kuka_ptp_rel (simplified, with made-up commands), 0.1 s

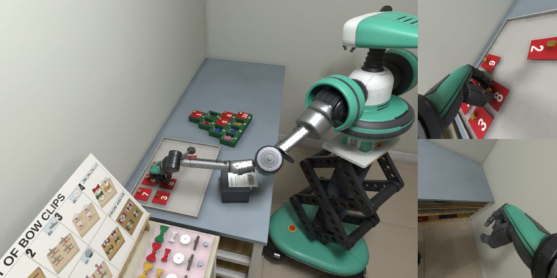R joints 20 60 37 131 74 -114 21, 363 -385 344, 0 0 -100, 100 -1 0, 10, tips 15 29 124, 15 65 126, 6 44 74, -10 40 66, -22 39 59. L joints 3 61 29 53 77 -59 -42, 381 736 32, 0 0 -100, -98 -18 0, 14, tips 15 -33 125, 24 -62 126, 7 -61 126, -10 -40 66, -21 -39 60. Torso joints 230. Base. Camera -377 1042 928, 63 -44 -64, -58 -81 0

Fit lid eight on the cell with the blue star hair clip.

R: GRIP(10.8)
L: GRIP(8.2)
L: SET_thumb({thumb_x 0.0, thumb_y 0.7, thumb_z -1.0})
L: SET_index({index_x -1.0, index_y -3.2, index_z 0.0})
L: SET_middle({middle_x 0.2, middle_y -1.2, middle_z -1.0})
